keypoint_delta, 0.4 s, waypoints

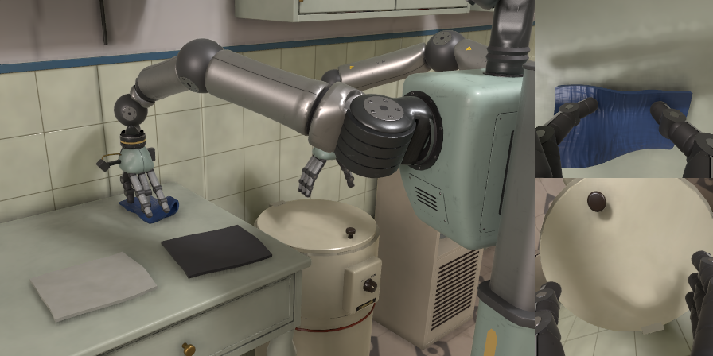R 174 543 1420, 0 100 0, -93 0 -37, 126, tips 0 -75 145, 23 74 147, 0 74 147, -23 74 147. L -322 512 1222, -2 100 0, -65 -1 76, 53, tips 0 37 145, 23 -101 130, 0 -34 146, -23 -101 130. Camera 1393, 0 34 94, 100 0 0

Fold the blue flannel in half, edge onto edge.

R500500500500500499500500499 L500511500502500496497500502t500500500i500498499m500500500r500498498
